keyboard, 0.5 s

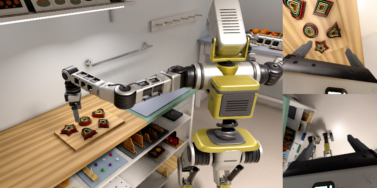R 594 521 1257, 0 100 0, 100 0 3, 110. L -325 579 915, 0 100 0, 18 0 -98, 110. Base. Camera 722, -1 47 88, 100 3 0

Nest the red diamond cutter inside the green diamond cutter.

L> a40 r32 s30 q9
